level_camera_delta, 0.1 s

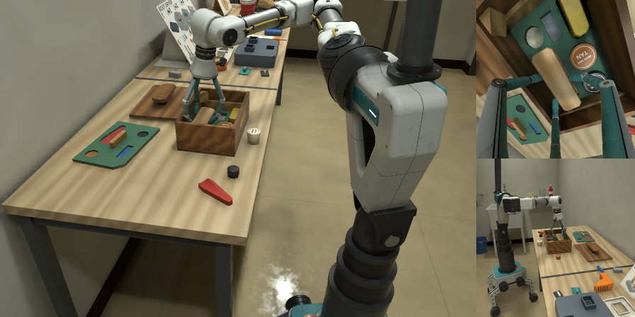R -113 566 1084, -12 99 2, 33 6 -94, 62, tips 0 -38 199, 32 19 200, -33 19 200. Base. Camera 633, 1 55 83, 100 -2 0

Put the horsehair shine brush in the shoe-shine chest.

R500503497500499500485t500507499i482488496m508501499 B500500500
